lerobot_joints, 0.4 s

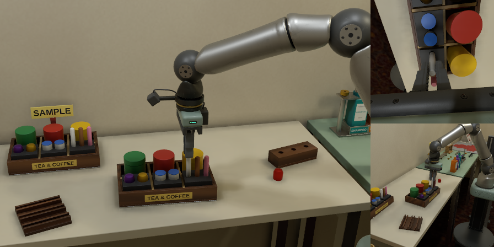R joints 53 28 21 88 -11 66 -25, 473 -336 950, 0 0 -100, -8 -100 0, 12. Torso joints 420. Camera 745 754 1573, -21 -87 -44, -97 23 2
{"j1.pos": 52.6, "j2.pos": 28.4, "j3.pos": 20.7, "j4.pos": 87.9, "j5.pos": -10.5, "j6.pos": 65.7, "j7.pos": -25.4, "grip.pos": 11, "t1.pos": 420.2}

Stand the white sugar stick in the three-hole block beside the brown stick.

{"j1.pos": 52.4, "j2.pos": 28.8, "j3.pos": 20.5, "j4.pos": 89.0, "j5.pos": -10.7, "j6.pos": 64.2, "j7.pos": -25.1, "grip.pos": 9, "t1.pos": 420.2}
